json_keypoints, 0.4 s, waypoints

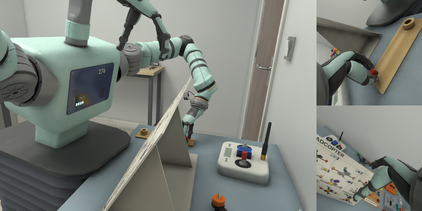R 358 -112 357, -8 0 -100, 100 0 -8, 81, tips 13 -10 103, 18 89 104, 3 90 105. L 368 211 26, -1 -1 -100, 14 99 -1, 27, tips 13 -20 104, 20 -59 105, 6 -59 105. Base. Camera 592 -529 402, -40 86 -32, 90 43 4
{"right": {"points": [367.9, -112.1, 476.6, 307.6, -112.1, 361.2, 407.9, -111.9, 352.7], "thumb": [12.6, -10.4, 103.3], "index": [17.8, 89.0, 104.3], "middle": [3.4, 89.6, 105.3]}, "left": {"points": [369.0, 211.3, 145.8, 371.6, 233.8, 25.6, 364.9, 187.5, 25.9], "thumb": [12.9, -19.6, 104.3], "index": [19.6, -59.4, 104.9], "middle": [5.7, -58.6, 104.7]}, "base": [0.0, 0.0, 0.000]}

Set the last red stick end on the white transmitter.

{"right": {"points": [367.7, -112.3, 476.6, 307.5, -112.0, 361.3, 407.8, -111.9, 352.8]}, "left": {"points": [368.9, 211.3, 144.3, 371.1, 229.7, 24.2, 365.6, 191.8, 24.4], "thumb": [12.8, -24.6, 104.3], "index": [19.6, -55.4, 104.9], "middle": [5.7, -54.6, 104.7]}, "base": [-0.1, 0.0, 0.000]}
